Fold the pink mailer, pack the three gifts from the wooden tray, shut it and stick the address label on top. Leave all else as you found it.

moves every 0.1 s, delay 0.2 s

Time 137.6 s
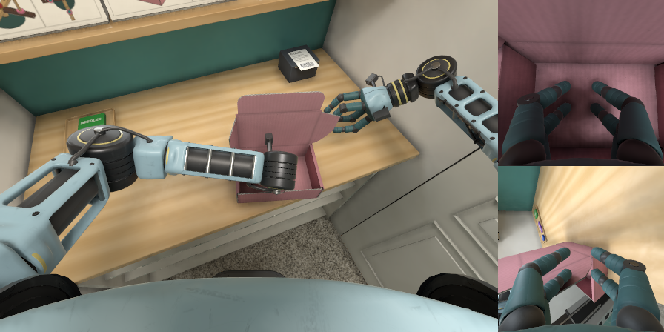C560 R556610348424565502565576498029t518477631i519522631m481523631r481478631e614569272 L512638327497588547600500508029t519523631i519477631m481477631r481523631e438577300 E500560

R487499468500495496500
R486499468500494499500r500496501 L498509499
R485499468500493500500r500494502
R481500474499495502500r500493502
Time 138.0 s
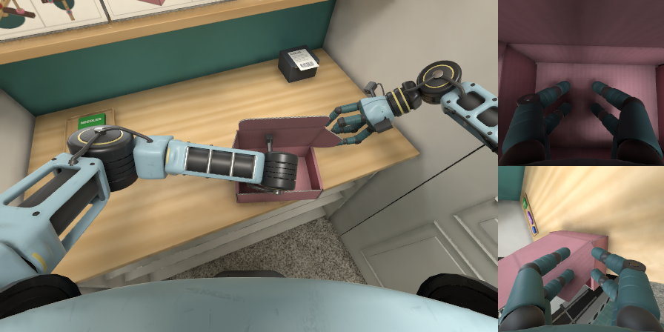C560 R553610337428570499570572502029t518477631i519522631m481523631r481482630e618566266 L512638326496588547600500507029t519523631i519477631m481477631r481522631e438577300 E500560

R474501484499498504500r500492502
R471501494499502505500r500494501 Lr500501502
R470501500499506505500t500492502r500499500
R477501503500507504500t500492502r500502499
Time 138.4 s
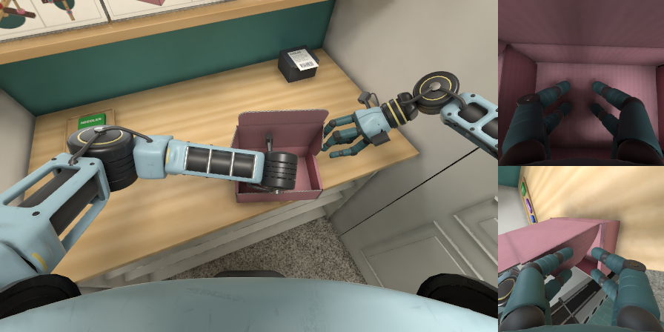C560 R545610330426567496567574503023t519483630i519522631m481523631r481475632e618567264 L511638327496588547600501507029t519523631i519477631m481477631r481522631e437577300 E500560

Rt500493501
Rt500495501 Lr500501501
Rt500496501
hold
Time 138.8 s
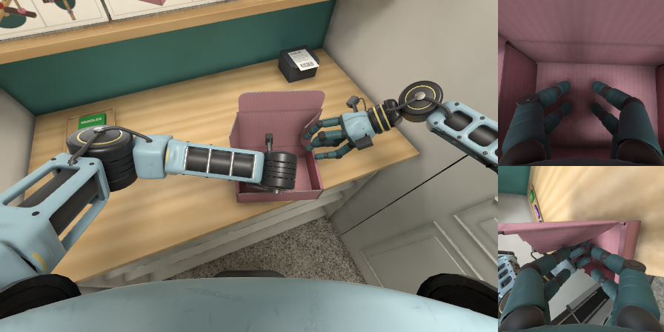C560 R540610331424564501564576499030t518477631i519522631m481523631r481476631e619568264 L512638327497588547600500507029t519523631i519477631m481478631r481523631e438577300 E500560

hold
Rt500499500 L499500500500500500500
hold
Rt500501500
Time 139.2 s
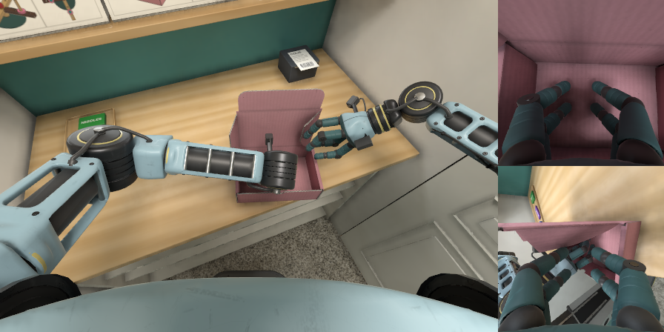C560 R540610331423564501564577499031t518475632i519522631m481523631r481477631e619568264 L512638327497588547600500507029t519523631i519477631m481478632r481523632e438577300 E500560

Lr500501500
hold
Rt500501500
L499499499m500500499r500500499
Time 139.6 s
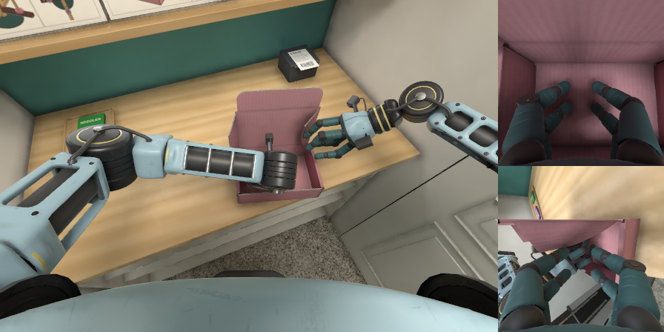C560 R540610330423564501564577499030t518476631i519522631m481523631r481477631e619567263 L512637326497588547600500507029t519523631i519477631m481478632r481523632e438577300 E500560

hold
Rt501500500
hold
Rt500498499i500503500m500502500r500498500 Lt500502500i500497500m500497500r500502500
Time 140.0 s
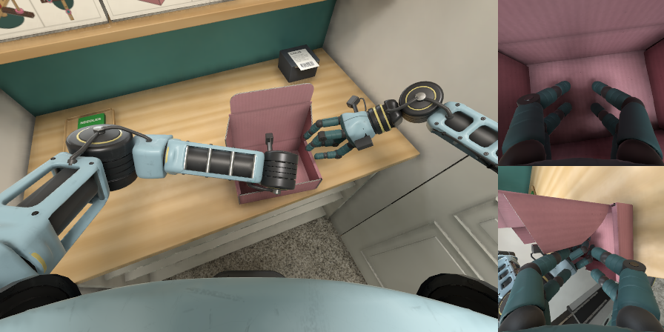C560 R540610330423564501564577499029t519477631i519522631m481523631r481477631e619567263 L512637326497588547600500507029t519523631i519477631m481478631r481523631e438577300 E500560

R507499496500498499500t500488499i500513500m500512500r500488500 Lt500514500i500485500m500485500r500514500
R517499493500495497500t499488500m500512500 Lt500526500i500474500m500474500r500526500
R532498492500495495500 Lt500529500i500470500m500470500r500530500
R543498493500496495500t500497500i500504500
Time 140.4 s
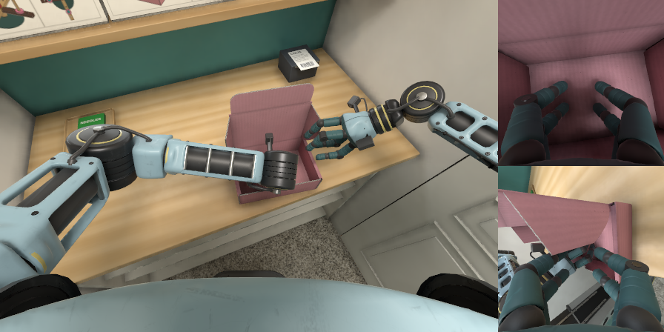C560 R543610329424565499565576501047t519468631i519531631m481531631r481469631e619567262 L512637326497588547600500507055t519536631i519465632m481466632r481535632e438577300 E500560

R544500491497503492500 Lm500488499
R538503488494510488500
R530505484491517483500
R524507481490520481500
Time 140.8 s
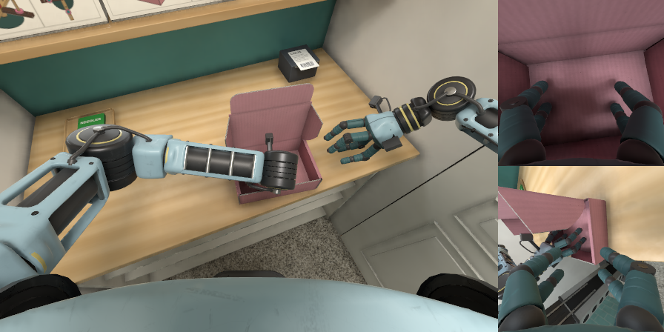C560 R559611326432574499574567494054t519465631i519535631m481535631r481465631e623561256 L512637326497588547600500507095t519556631i519444632m481445631r481556631e438577300 E500560

R521507481489522480500
R520507481489522481500
R518506483490520483500 L499497498
R515506486491517485500 L499492497
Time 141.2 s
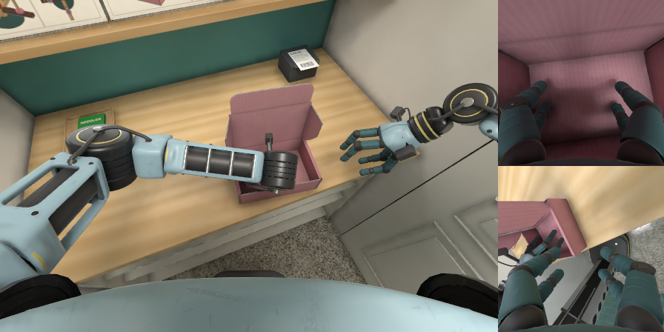C560 R568614320452588504582546465054t519465631i519535631m481535631r481465631e625553249 L512637326497588547600500507096t519556631i519444632m481444631r481556631e438577300 E500560

R509504490494511490500 L499480495500501500500
R504501495 L499467493500502500500
R501500498499502498500 L497459487
L494458479500501500500
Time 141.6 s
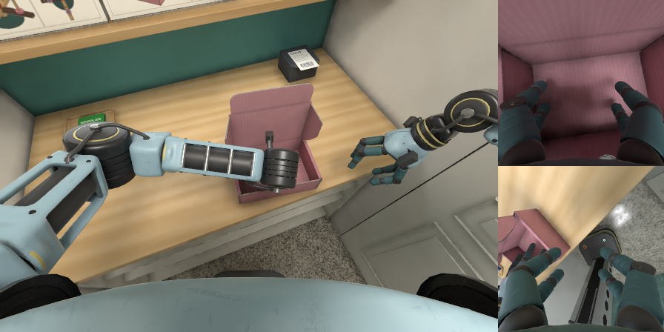C560 R572615317463593504581534452054t519465631i519535631m481535631r481465631e626551247 L512629324498588547600500505096t519556631i519444632m481444631r481556631e437574301 E500560

R499499499 L483464470e488481506
L470473463500500501500e480472507
L451484467500499503500e466470504
L435492479500498505500
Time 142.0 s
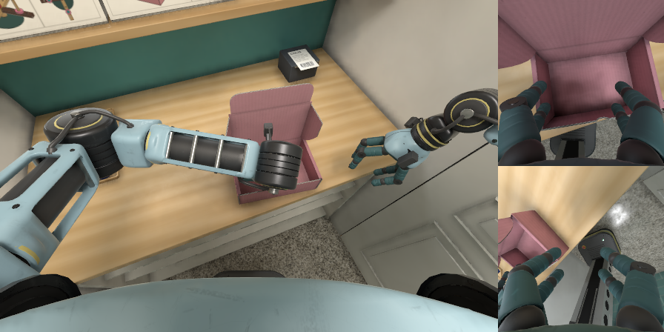C560 R572615317463593504581534451054t519465631i519535631m481535631r481465631e626551247 L507618316498588547600499504096t519556631i519444632m481444631r481556631e432567303 E500560

L425496491499497506500
L421498498499496506500
L423500509500496504500
L427503521500496503500
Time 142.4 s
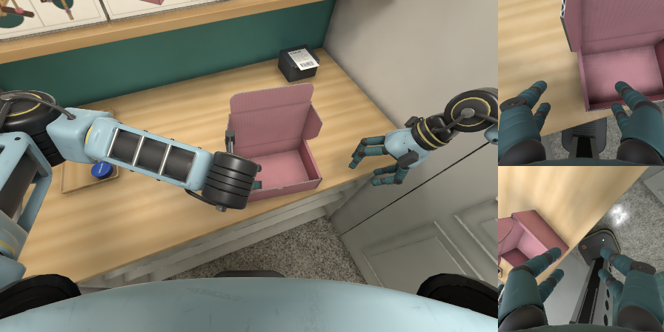C560 R572615317463593504581534451054t519465631i519535631m481535631r481465631e626551247 L479615311492588547600505507096t519556631i519444632m481444631r481556631e412560299 E500560

L430505531501496501500
L432507537501496500500
R499500499 L433507539502496500500
L433507540502496500500
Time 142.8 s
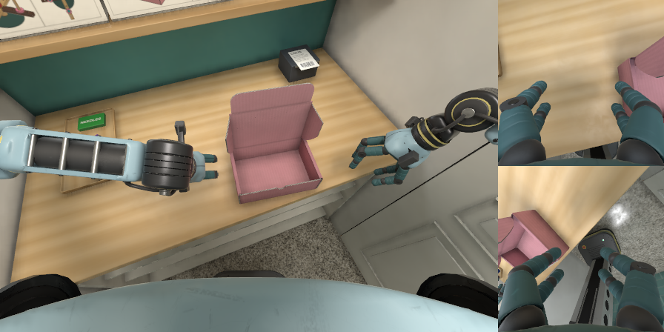C560 R572615317463593504581534451054t519465631i519535631m481535631r481465631e626551247 L458617321489587547599506511096t519556631i519444632m481444631r481556631e389555283 E500560

L434506540502496500500
L434506540502496499500
L434506540503496499500
L434506540503496499500
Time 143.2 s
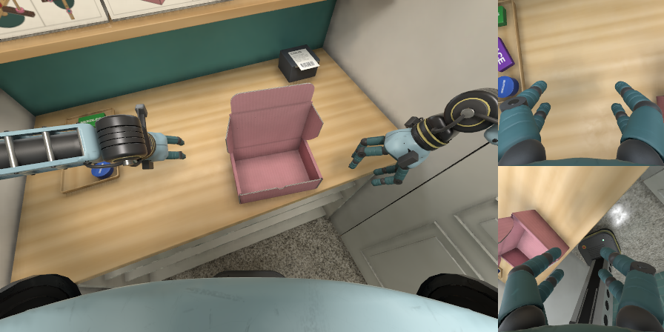C560 R572615317463593504581534451054t519465631i519535631m481535631r481465631e626551247 L431620338488587548598505517096t519556631i519444632m481444631r481556631e379553268 E500560

L434506540503496500500
L435507540502496500500
L435507541502496499500
L435506541502496499500
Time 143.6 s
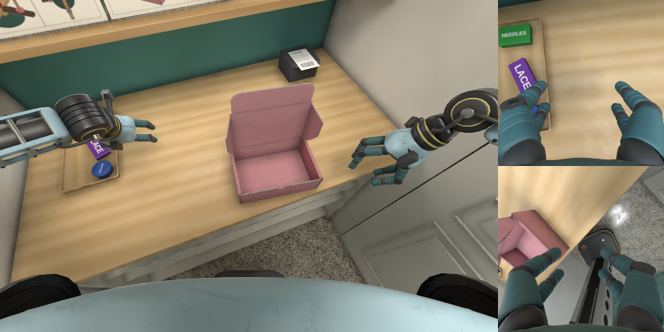C560 R572615317463593504581534451054t519465631i519535631m481535631r481465631e626551247 L407623352486586549598503522096t519556631i519444632m481444631r481556631e376553263 E500560

L435506541503496499500
L436506540503496500500e510502522
L436506540503496500500
L436506541503496500500
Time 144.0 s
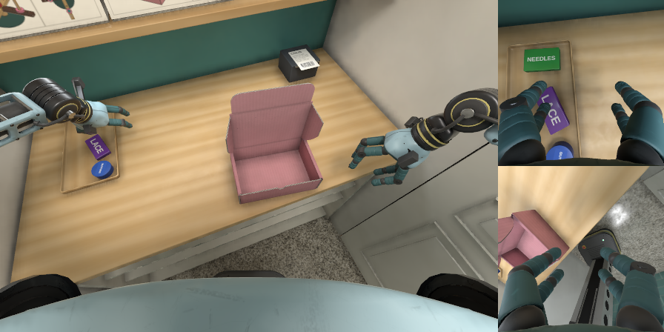C560 R572615317463593504581534451054t519465631i519535631m481535631r481465631e626551247 L384625367485585551597501526096t519556631i519444632m481444631r481556631e378554267 E500560

L444505536502496500500
L456504529502497500500
L473502518
L489501508501499500500
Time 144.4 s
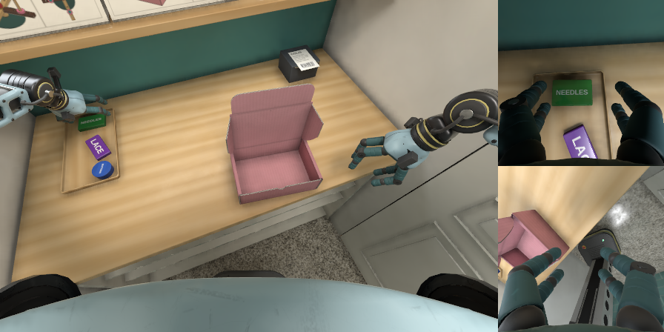C560 R572615317463593504581534451054t519465631i519535631m481535631r481465631e627551247 L366627378484584551596500530096t519556631i519444632m481444631r481556631e385557277 E500560

L499500502501499500500
L502500500
hold
hold
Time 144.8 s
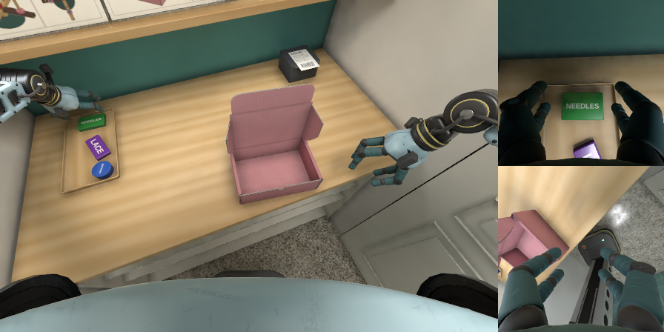C560 R572615317463593504581534451054t519465631i519535631m481535631r481465631e626551247 L362628381483584552595500531096t519556631i519444632m481444631r481556631e388559280 E500560

hold
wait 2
L502498498
hold
hold
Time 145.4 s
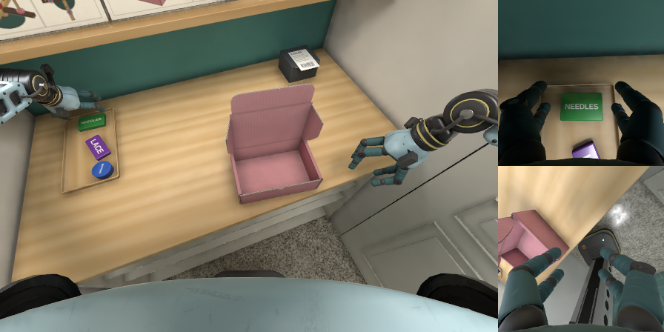C560 R572615317463593504581534451054t519465631i519535631m481535631r481465631e626551247 L363628381483584552595500531096t519556631i519444632m481444631r481556631e388559280 E500560

hold
L501507499
L502515499
L502520499
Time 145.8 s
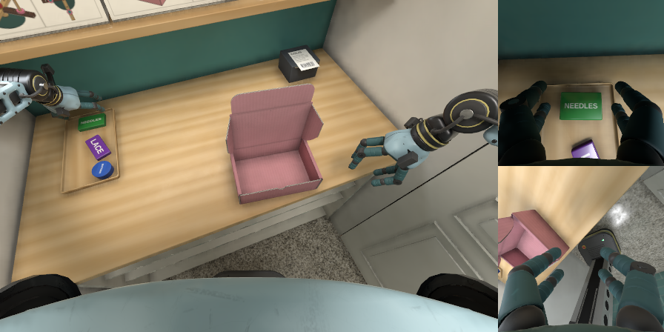C560 R572615317463593504581534451054t519465631i519535631m481535631r481465631e626551247 L363628381483584552595500531096t519556631i519444632m481444631r481556631e388559280 E500560

L501520500
L501517499
L501511499
L501506498
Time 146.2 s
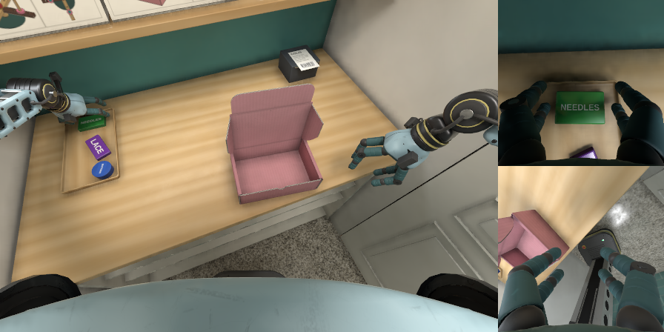C560 R572615317463593504581534451054t519465631i519535631m481535631r481465631e626551247 L363636381483584552595500531096t519556631i519444632m481444631r481556631e391562282 E500560

hold
hold
hold
Lt500495500i500505500m500505500r500495500
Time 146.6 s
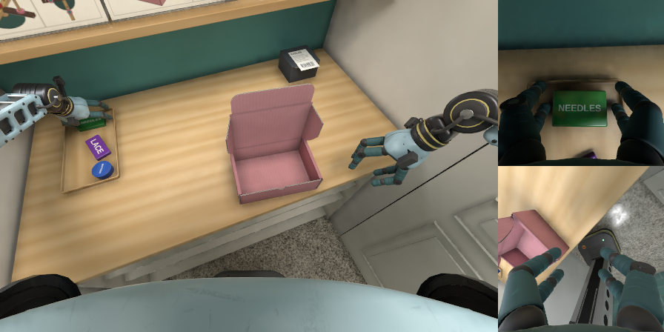C560 R572615317463593504581534451054t519465631i519535631m481535631r481465631e626551247 L364637381483584552595500531096t519556631i519444632m481444631r481556631e391563283 E500560

Li500509500
Lt500495500i500504500m500505500
Lt500495500i500503499m500505500r500495500
Li500504500m500505500r500495500
Lt500485500i500522500m500523500r500477500
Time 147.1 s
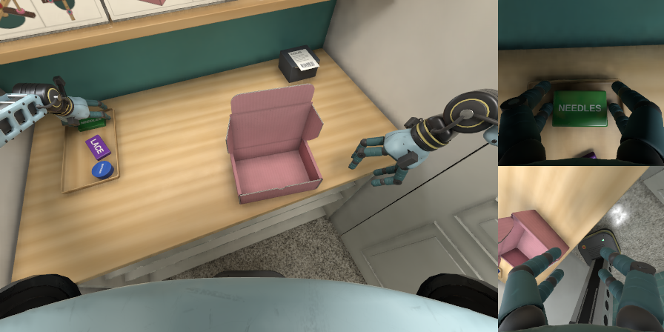C560 R572615317463593504581534451054t519465631i519535631m481535631r481465631e626551247 L364637381483584552595500531084t519550631i519450631m481449631r481551631e391563283 E500560

Lt500495501i500507501m500508501r500492501
Lt500503500i500497499m500501500r500499500
hold
Li500493499r500498500
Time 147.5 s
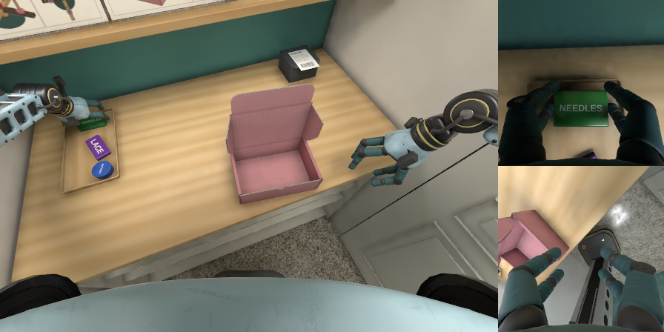C560 R572615317463593504581534451054t519465631i519535631m481535631r481465631e626551247 L364637381483584552595500531067t519543632i519459632m481451631r481549631e391563283 E500560

L500498499r500497500
L501494499m500503500
L501488499r500496500
L502478497
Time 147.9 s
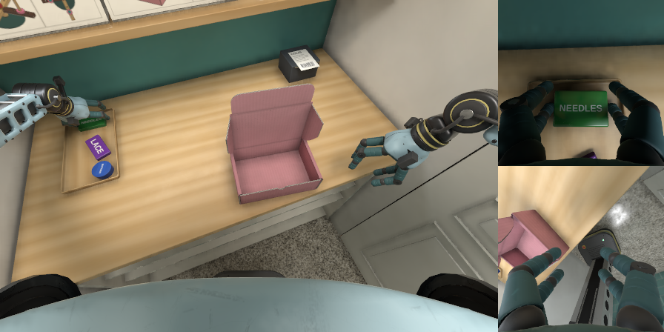C560 R572615317463593504581534451054t519465631i519535631m481535631r481465631e626551247 L364637381483584552595500531078t519547631i519453631m481451631r481549631e391563283 E500560

L507471495m500504500
L523473485500501500500r500496500
L541480473500502501500m500505500
L554487465499503501500
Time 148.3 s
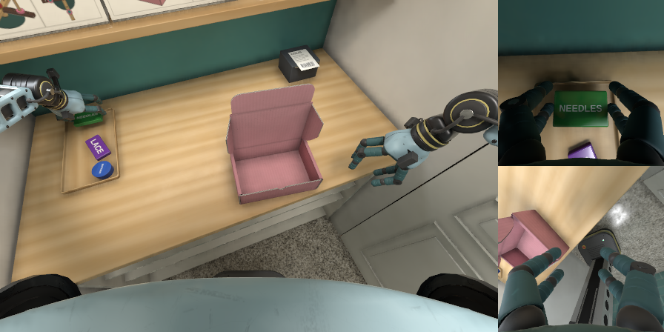C560 R572616317463593504581534451054t519465631i519535631m481535631r481465631e626551247 L368628378483584552595500530078t519547631i519453631m481451631r481549631e386558278 E500560

L560491462499504501500r500495500
L561493461499504500500m500505501
L562494462500504500500
L561494462500504500500m500506501r500494501
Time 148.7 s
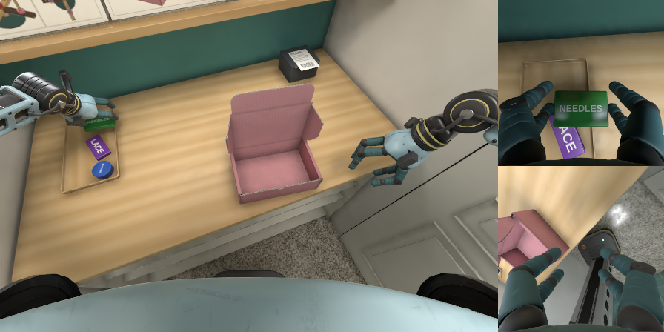C560 R572615317463593504581534451054t519465631i519535631m481535631r481465631e626551247 L386624367484583553596502527078t519547631i519453631m481451631r481549631e379554267 E500560

L561494462499504501500
L561494462499504501500
L561494462499504501500m500507501e500498502
L561494462499504500500e503498508
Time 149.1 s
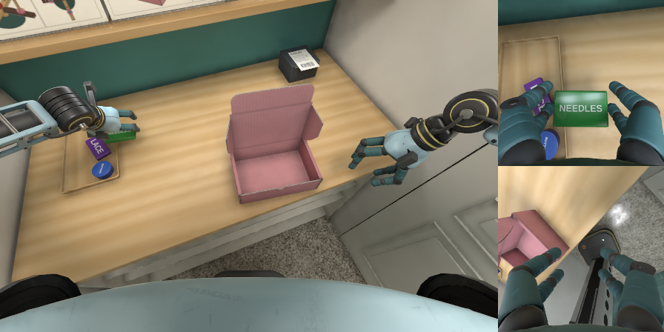C560 R572615317463593504581534451054t519465631i519535631m481535631r481465631e626551247 L410622352485583554597503522078t519547631i519453631m481451631r481549631e377553263 E500560

L561494462499504500500r500493500
L561494461499504501500
L561494461499504501500m500507500
L561494461499503501500
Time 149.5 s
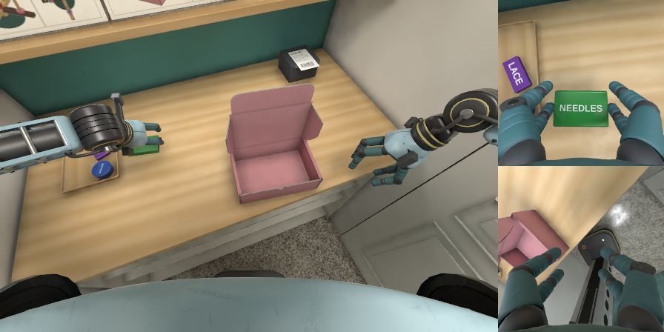C560 R572615317463593504581534451054t519465631i519535631m481535631r481465631e626551247 L432619339486583554598505518078t519547631i519453631m481451631r481549631e378553266 E500560

L561494462499503501500m500508500r500493501
L561494462499504501500r500492501e532508543
L561494462499504501500
L561494463499504500500
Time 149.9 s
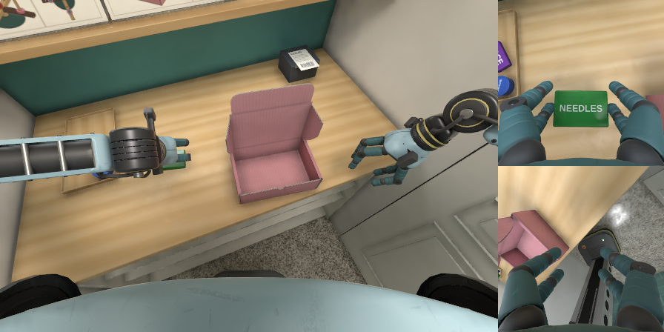C560 R572615317463593504581534451054t519465631i519535631m481535631r481465631e626551247 L451617327487583554599506514078t519547631i519453631m481452631r481549631e386556279 E500560

L561495466499504500500m500508500r500491501
L561497473499504499500e558511540
L562498482500503498500e562502537
L562500491500503496500e561500529
